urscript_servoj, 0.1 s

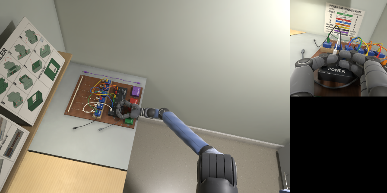R joints -20 25 40 77 -37 22 100, 554 -802 63, 99 -1 -13, 1 -99 12, 3, tips 0 -15 159, 15 11 160, -15 11 161. Torso joints 935. Base. Camera 391 41 1557, -1 -56 -83, -98 -16 12
servoj([-0.3528, 0.4372, 0.7024, 1.3422, -0.6424, 0.3804, 1.7509])
rq_move(250)
set_thumb([0.000, -0.015, 0.159])
set_index([0.015, 0.011, 0.160])
set_middle([-0.015, 0.011, 0.161])
set_torso([0.935])
set_base([0.000, 0.000, 0.0000])

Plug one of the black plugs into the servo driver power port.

servoj([-0.3515, 0.4353, 0.6987, 1.3328, -0.6420, 0.3847, 1.7459])
rq_move(255)
set_thumb([0.000, 0.003, 0.148])
set_index([0.015, -0.003, 0.153])
set_middle([-0.015, -0.004, 0.152])
set_base([0.000, 0.000, -0.0002])
